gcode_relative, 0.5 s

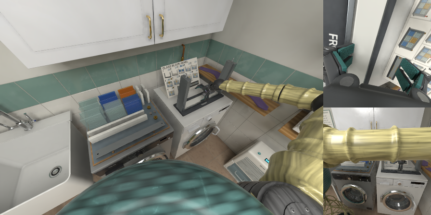R 835 -471 928, 53 21 -82, 76 30 57, 112. Base. Head -8 48. Camera 128 -12 1592, 66 -9 -75, -14 -99 0

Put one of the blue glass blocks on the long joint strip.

G91 G1 X-28.1 Y1.7 Z30.6 A-0.3 B0.6 C-0.1 S112.0
